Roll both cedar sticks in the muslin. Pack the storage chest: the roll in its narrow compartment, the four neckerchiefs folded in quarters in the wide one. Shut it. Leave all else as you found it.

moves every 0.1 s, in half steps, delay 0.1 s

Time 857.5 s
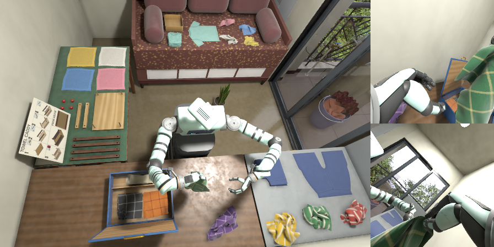C563 R544756305572568514567427513000t512528605i516540605m502538605e480803330 L592799304410542515516500599040t513487604i518434605m503434605e678807376

L480492493500496506500
L471490488501494510500
L463486484501490514500
L459484482501490514500
L457486482501490514500
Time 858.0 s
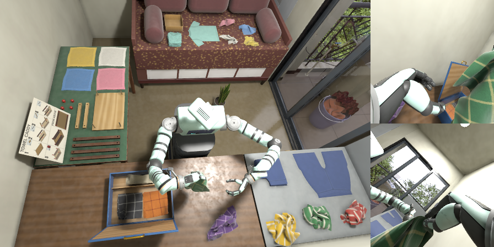C563 R544756305572568514567427513000t512528605i516540605m502538605e480803330 L586797301407535511511500599040t513487604i518434605m503434605e676807372

L457488484499490514500
L459488486499490514500
L459490488501490512500
L456494492502492508500
L454500495500496504500
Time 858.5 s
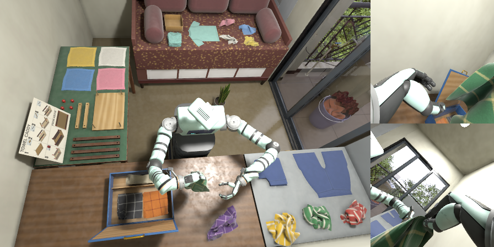C563 R544756305572568514567427513000t512528605i516540605m502538605e480803330 L573794295403522502502500600040t513487604i518434605m503434605e669803364

L454502499
L454504501
L454506503
L462506504
L470504502
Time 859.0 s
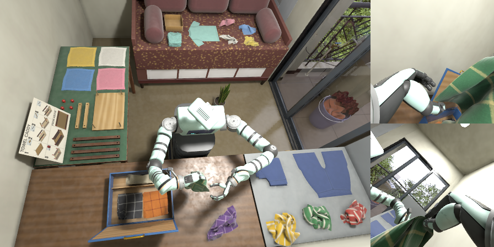C563 R544756305572568514567427513000t512528605i516540605m502538605e480803330 L560796294402521501501500600040t513487604i518434605m503434605e662803358

L478502503
L486500503e487500489
L494498504e494498496
Le498500498
hold
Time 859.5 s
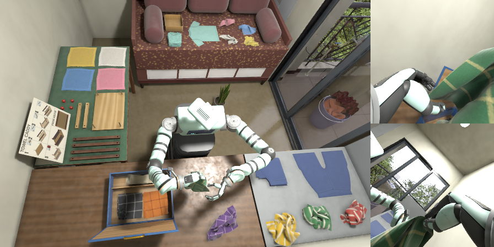C563 R544756305572568514567427513000t512528605i516540605m502538605e480803330 L556797294402521501501500600040t513487604i518434605m503434605e660804356

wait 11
Lt500498500i500501500m500501500
Lt500494500i500505500m500505500
Lt500495500
Lt500496500i500505500m500505500
Lt500496500i500504500m500505500
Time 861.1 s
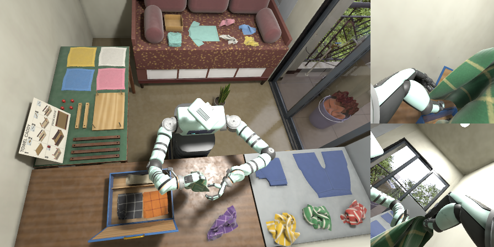C563 R544756305572568514567427513000t512528605i516540605m502538605e480804330 L556797294402521501501500600032t513483604i517438605m503438605e660804356

Li500504500m500505500
Lt500497500i500504500m500505500
Lt500497500i500504500m500505500
Lt500496500i500505500m500505500
Li500505500m500505500
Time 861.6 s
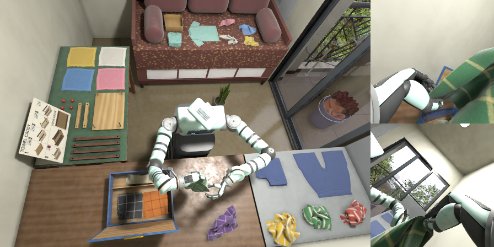C563 R544756305572568514567427513000t512528605i516540605m502538605e480804330 L556797294402521501501500600020t513478604i517445605m503446605e660804356

Lt500496500i500505500m500505500
Lt500496500i500505500m500505500
Lt500496500i500505500m500505500
Lt499496500i500505500m500505500
Lt499496500i500505500m500505500
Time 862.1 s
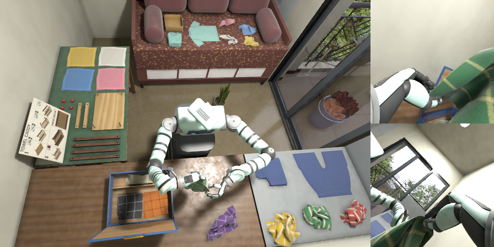C563 R544756305572568514567427513000t512528605i516540605m502538605e480804330 L556797294402521501501500600008t513473604i517452605m503453605e660804356

Lt500496500i500505500m500504500
Lt500495500i500506499m500506500
Lt500495500i500506498m500505500
Lt500495500
Li500502500
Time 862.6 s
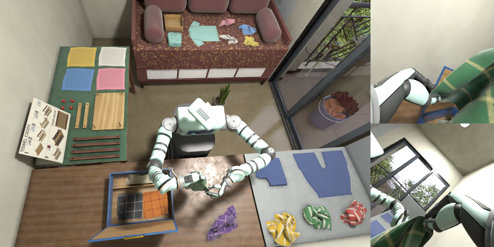C563 R544756305572568514567427513000t512528605i516540605m502538605e480804330 L556797294402521501501500600000t512469605i518458606m503460606e660804356

Lt501490497i499506498m501505498
Lt502484494i499511496m501507496
Lt502480492i498513494m501508495
hold
Lt503480492
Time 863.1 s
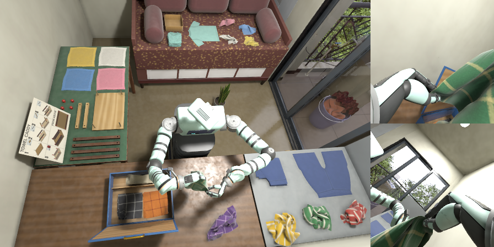C563 R544756305572568514567427513000t512528605i516540605m502538605e480804330 L556797294402521501501500600000t512468605i520460605m503461606e660804356

Li495508496
hold
Li496509496
Li497511495
Li497511495
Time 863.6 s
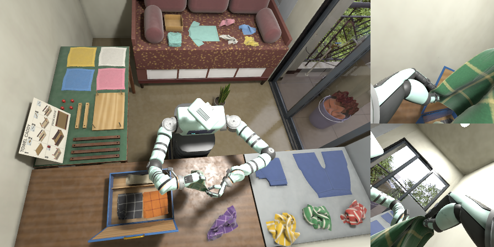C563 R544756305572568514567427513000t512528605i516540605m502538605e480804330 L556797294402521501501500600000t511466605i521461605m503461606e660803356

Li495509496
hold
Li498511495
hold
Lt505482493
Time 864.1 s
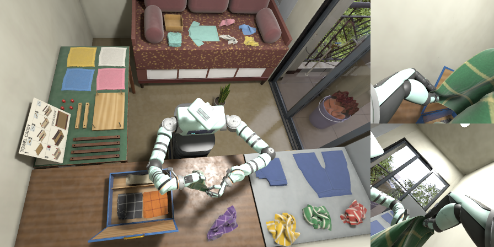C563 R544757305572568514567427513000t512528605i516540605m502538605e480804330 L556797294402521501501500600000t509466604i516460605m503461606e660803356

hold
hold
hold
hold
hold
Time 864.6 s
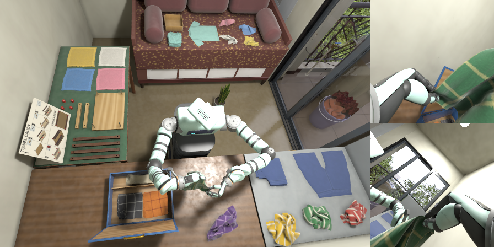C563 R544757305572568514567427513000t512528605i516540605m502538605e480804330 L556797294402521501501500600000t510466605i516459605m503461606e660803356

hold
hold
hold
hold
hold
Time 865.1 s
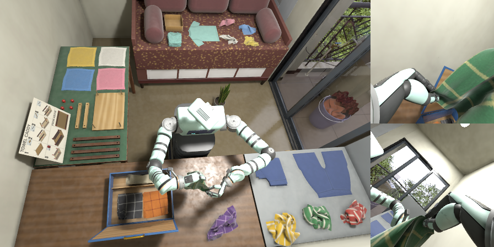C563 R544757305572568514567427513000t512528605i516540605m502538605e480804330 L556797294402521501501500600000t510466605i516459605m503461606e660803356

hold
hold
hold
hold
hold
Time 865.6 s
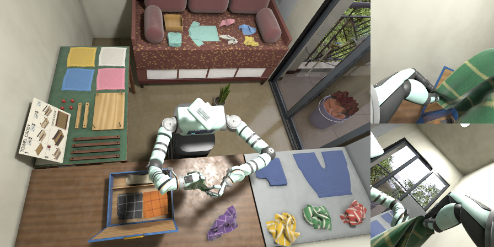C563 R544757305572568514567427513000t512528605i516540605m502538605e480804330 L556797294402521501501500600000t510466605i516459605m503461606e660803356

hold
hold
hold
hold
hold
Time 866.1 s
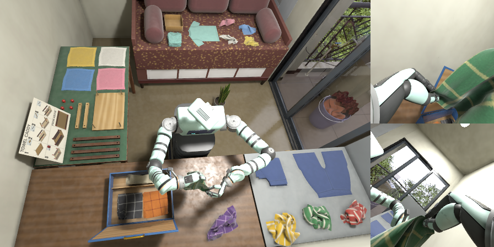C563 R544757305572568514567427513000t512528605i516540605m502538605e480804330 L556797294402521501501500600000t510466605i516459605m503461606e660803356

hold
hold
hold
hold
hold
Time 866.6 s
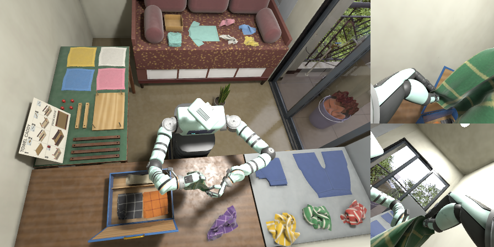C563 R544757305572568514567427513000t512528605i516540605m502538605e480804330 L556797294402521501501500600000t510466605i516459605m503461606e660803356

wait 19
R500500504502502500500 L506496504498498496500
R500504504506506500500 L512492507497496490500
R500506502510508503500 L518488509495494484500
R502510502512510503500 L523486511493492480500
R502512502512510503500 L525484511493492478500
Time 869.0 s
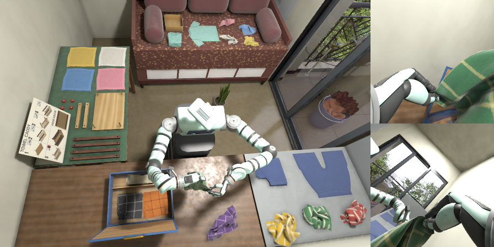C563 R544759305572568514569427504000t512528605i516540605m502538605e478806330 L560795295405532495496504600000t509466605i516459605m503461606e662799359

R502514502512510503500 L525484511493492478500
R502514500512510503500 L526484509493492478500
R502512502512510503500 L524484509493492476500
R502512502514512503500 L524484509495492476500
R500512502514512503500 L526484509495492478500
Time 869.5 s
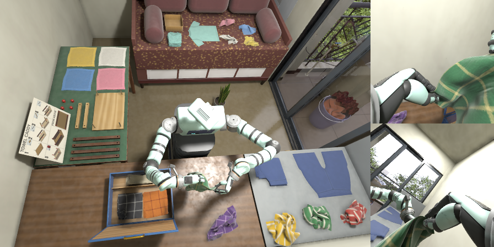C563 R544763304571568515570429489000t512528605i516540605m502538605e474809330 L567793297414549487491511599000t509466605i516459605m503461606e664792363

R500514502512510503500 L524484509493492478500
R504514502512510503500 L524484509493492478500
R504516502514512503500 L522484509493492478500
R504518502516512503500 L522482509493492476500
R506520502516512503500 L520480509493490476500
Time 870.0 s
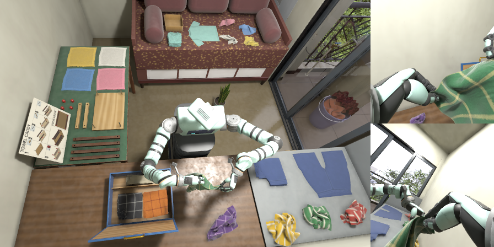C563 R545767304571568516570434472000t512528605i516540605m502538605e470813332 L574790298428565477486519597000t509466604i516459605m503460606e665785367

R508522502516514503500 L518478509493490478500
R508524502516514503500 L518478509493492478500
R508524502516514503500 L520480509493492478500
R510522503516514503500 L518482509493492478500
R510522503516512505500 L518480509493492478500
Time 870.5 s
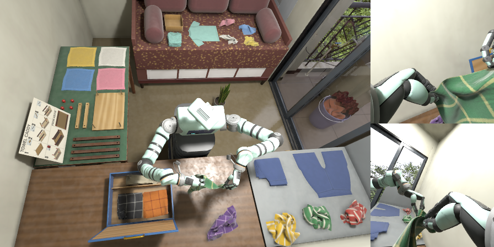C563 R548775304572567517566442452000t512528605i516540605m502538605e464816334 L580785300448578466483530594000t509466604i516459605m503460606e663778371

R508522502516512505500 L518480509493492478500
R508522502516514503500 L518480507493490478500
R510524505516514503500 L518480507493490478500
R510524503516514503500 L518480509493492478500
R514520503516514503500 L518480509493492476500e490478507
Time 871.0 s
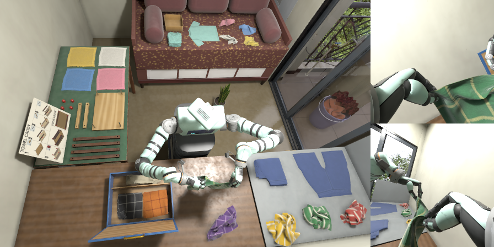C563 R550782304572567519561452437000t512528605i516540605m502538605e461817336 L586781301466584458483538591000t509466604i516459605m503460606e662774372

R522520503516514505500 L516480509495490476500
R528518506516514505500 L516478509493490478500
R532518504516514503500 L514478509493492478500
R536518504516514503500 L514478509493492478500
R538516504516514503500 L514478509493492478500
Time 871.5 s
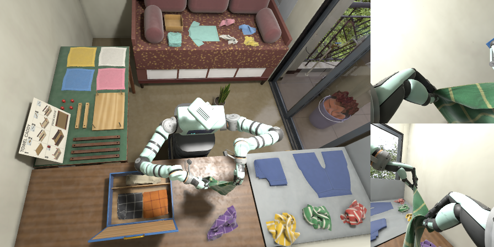C563 R558789305572566520552467421000t513528605i516540605m502538605e461814336 L591775302491586450486548586000t509466604i516459605m503461606e658767374

R538516504516514503500 L513478511493492478500
R538516506516516505500 L511478511493490478500
R538516506516516505500 L512478509493490478500
R536516504516514503500 L512478509493492478500
R532514504514512503500 L512482509495494480500
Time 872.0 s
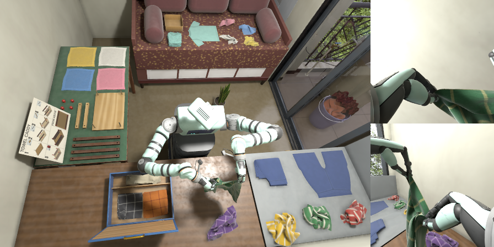C563 R568793305573566520542480412000t512528605i516540605m502538605e465810334 L595770304512583446489555583000t509466604i516459605m503461606e655764375

R524510503512510503500 L510484507497494486500
R516506503508508502500 L506486506497496490500
R510504505504504502500 L504490506496496492500
R504502504
hold
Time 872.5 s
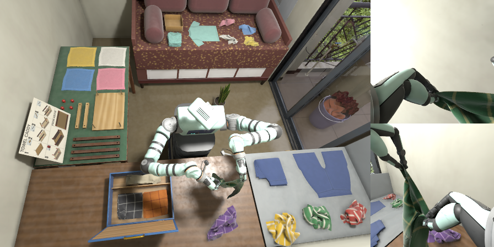C563 R574796306573565520536488407000t512528605i516539605m502538605e470808332 L597768305524579444492559580000t509466604i516460605m503461606e653762376

R498500502500500500500
hold
hold
R496500502502504502500t501513495i501494497m501500498
R492498502508506502500t501499499i502511502m501515502
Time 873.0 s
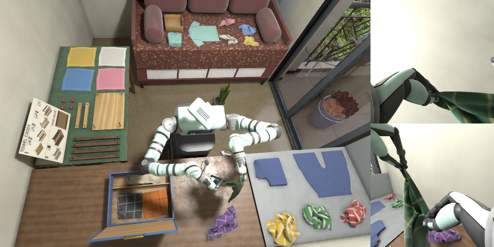C563 R574796305574565520535489407000t512528605i516540605m502539605e470807332 L597768305524579444492559580000t509466604i516460605m503461606e653762376

R490498501510508503500t500486500i501524502m500522501
R492498502510508503500t500483500i500525501m501522500
R492496502510508503500i500517499m501513498
R492496502508508502500i500508499m501509499
R496496502506506500500
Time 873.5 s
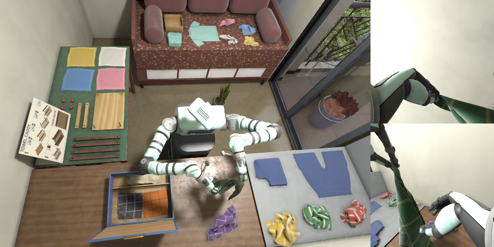C563 R572796305574564520528498404038t512513605i518564606m504563605e469805333 L597768305524579444492559580000t509466604i516460605m503461606e653762376

R498496504502502500500
hold
hold
hold
hold
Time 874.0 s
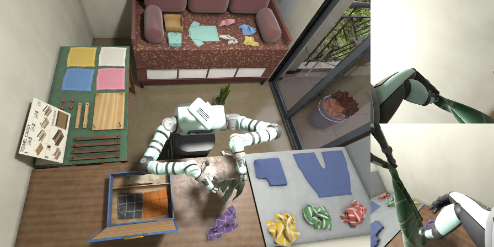C563 R571796305574564520527500404043t512512604i518566606m504567605e468804333 L597768305524579444492559580000t509466604i516460605m503461606e653762376

R502498502
R504498502
hold
hold
R498496504
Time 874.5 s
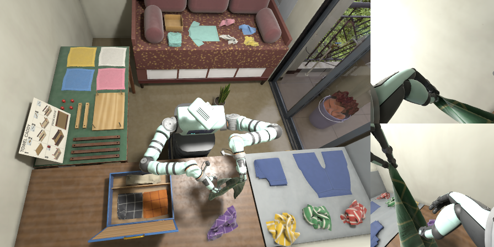C563 R572796305574564520527500404043t512512604i518566606m504567605e469804333 L597768305523579444492559580000t509466604i516460605m503461606e653762376

R488496503
R478496505
R466496506
R456498506
R454504505
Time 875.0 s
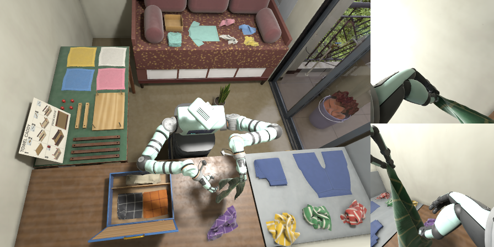C563 R566796306574564520526500404043t512512604i518566606m504567605e465804335 L597768305523579444492559580000t509466604i516460605m503461606e653762376

R458512506e465522516
R462522508e467526516
R464526508e467524518
R466530508
R468534508
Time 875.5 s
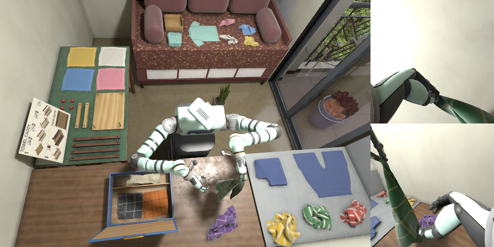C563 R553803307574564520526499404043t512512604i518566606m504567605e452810342 L597768305523579444492559580000t509466604i516459605m503461606e653762376

R471536508
R477538509
R484542507
R488544505
R492544504
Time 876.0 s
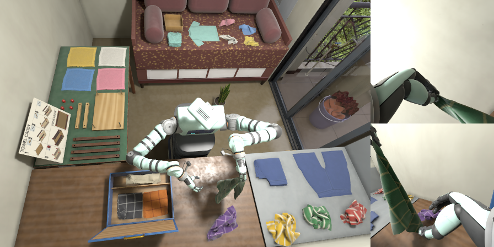C563 R548813309574564520526499404043t512511604i518566606m504567605e446815347 L597768305523579444492559580000t509466604i516459605m503461606e653762376

R494546504
R494546506
R496544506
R496538504
R498530504
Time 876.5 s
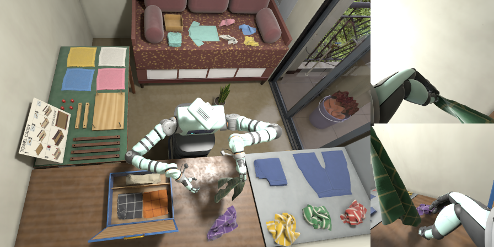C563 R546827309574564520527500404043t512511604i518566606m504567605e442823350 L597768305524579444492559580000t509466604i516459605m503461606e653762376

R500520504
R500512504
hold
hold
hold
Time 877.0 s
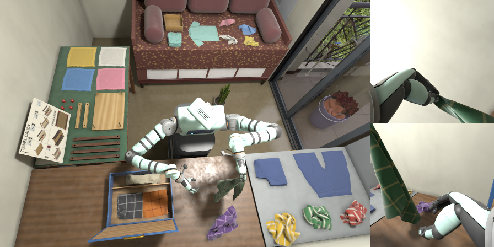C563 R545831310574564520527500404043t512511604i518566606m504567605e441826352 L597768305524579444492559580000t509466604i516459605m503461606e653762376

hold
hold
hold
hold
hold
